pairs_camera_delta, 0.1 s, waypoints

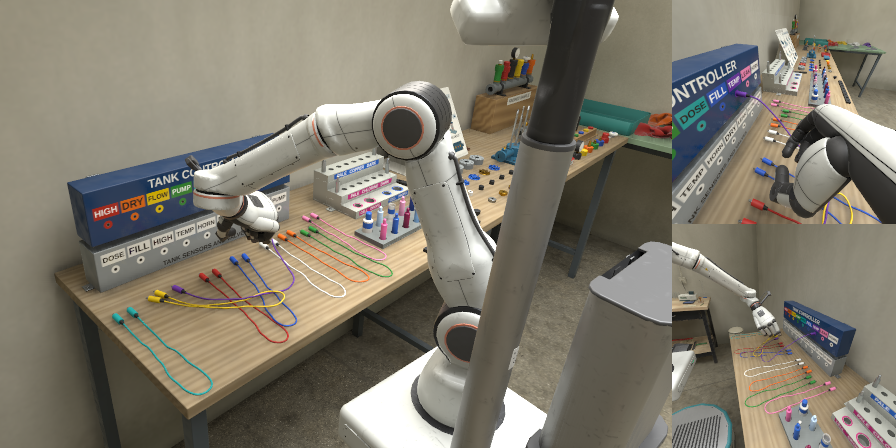R -239 24 1262, -39 56 73, 74 -28 61, 5, tips 25 47 154, 25 86 157, 9 62 105, -14 57 93, -31 55 85. Base. Camera 746, 6 -88 -46

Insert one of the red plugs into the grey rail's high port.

position x=-23 y=+57 z=-4 rotation rx=-0.7 ry=+1.3 rz=+0.7 grip=-1 thumb thumb_x=-1 thumb_y=+1 thumb_z=+0 index index_x=+0 index_y=-1 index_z=+0 middle middle_x=+0 middle_y=+0 middle_z=+0 ring ring_x=+0 ring_y=+0 ring_z=+0 little little_x=+0 little_y=+0 little_z=+0 | base forward=+0 left=+0 turn_left=+0.0
